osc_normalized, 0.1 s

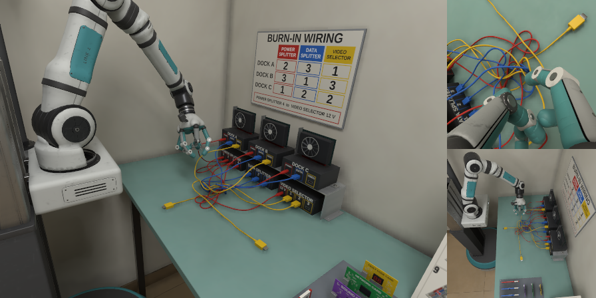R 459 -4 943, -3 -57 -82, 8 82 -57, 39, tips 0 28 99, 20 -6 147, 16 22 108, -16 22 108, -21 -7 146. Base. Camera 16 -758 1305, 56 75 -36, 81 -58 6

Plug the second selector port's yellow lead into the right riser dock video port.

[-0.045, -0.029, -0.036, 0.019, -0.012, -0.172, 0.51, 0.000, 0.000, 0.000, 0.000, 0.000, 0.000, 0.000, 0.000, 0.000, 0.000, 0.000, 0.000, 0.000, 0.000, 0.000, 0.000, 0.000, 0.000]
